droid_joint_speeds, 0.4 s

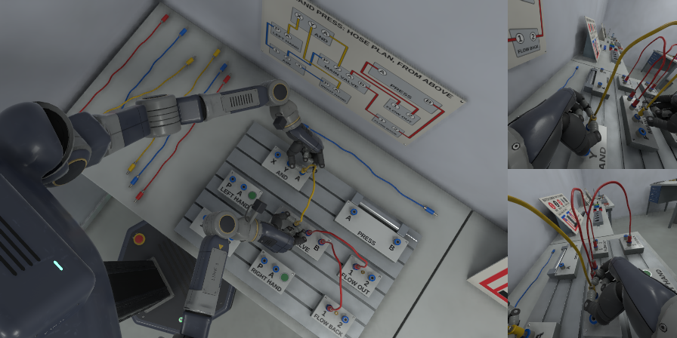R joints -35 -3 -12 85 -59 -80 155, 439 -97 68, 73 12 -68, 16 -99 0, 2, tips 18 34 106, 18 58 108, 7 45 63, -10 43 56, -22 42 51. L joints 14 42 -42 31 94 -67 -41, 525 12 65, -48 -60 -64, -78 63 -1, 2, tips 19 -34 107, 18 -58 107, 6 -45 64, -10 -43 56, -22 -41 51. Torso joints 719. Base. Camera 289 -117 1237, 10 17 -98, 86 -50 0

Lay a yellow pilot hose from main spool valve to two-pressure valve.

[0.00, 0.00, 0.00, 0.00, 0.00, 0.00, 0.00, 1.00, 0.000, 0.000, 0.000, 0.000, 0.000, 0.000, 0.000, 0.000, 0.000, 0.000, 0.000, 0.000, 0.000, 0.000, 0.000, 0.07, -0.05, -0.06, 0.17, -0.12, 0.07, 0.08, 1.00, 0.000, 0.000, 0.000, 0.000, 0.000, 0.000, 0.000, 0.000, 0.000, 0.000, 0.000, 0.000, 0.000, 0.000, 0.000, 0.000, 0.000, 0.000, 0.000]
